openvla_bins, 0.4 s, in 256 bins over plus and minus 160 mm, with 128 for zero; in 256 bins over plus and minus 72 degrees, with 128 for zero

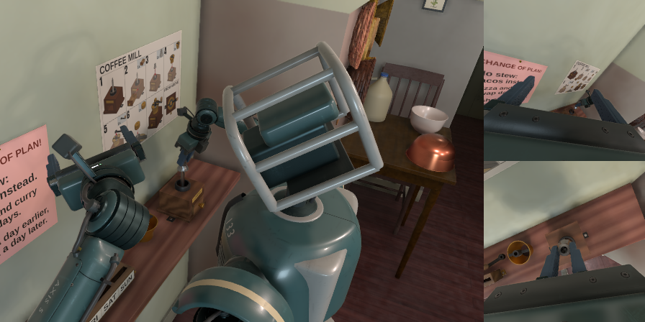R -184 -4 1306, -40 66 64, 52 -40 75, 21. L -247 -22 672, -45 -46 77, 87 -40 27, 110. Base. Camera 901, 10 -84 -53

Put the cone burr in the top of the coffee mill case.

128 132 130 128 128 128 20 128 128 128 128 128 128 255 128 128 128
